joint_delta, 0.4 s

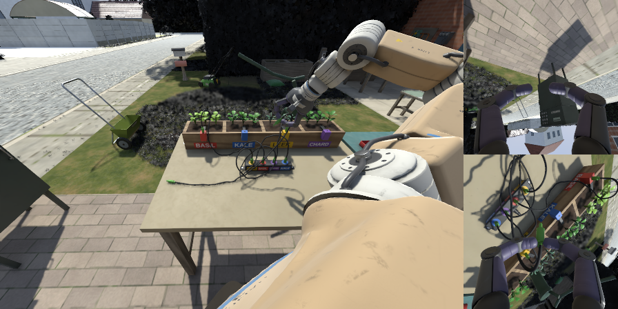R joints 50 113 -32 112 -69 10 102, 329 -589 1074, 54 -8 -84, 84 6 53, 8, tips 0 -13 130, 0 11 131. L joints 47 122 -60 123 -36 4 9, 306 565 991, 57 3 -82, 7 99 8, 25, tips 0 21 130, 0 -20 130. Torso joints 484. Base. Head -46 40. Camera 78 -61 1363, 53 -55 -64, -72 -70 0

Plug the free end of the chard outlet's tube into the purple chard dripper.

R460561407329570528187492t500523482i500467468 L500500501500500500500499t500500500i500499501 B500500500
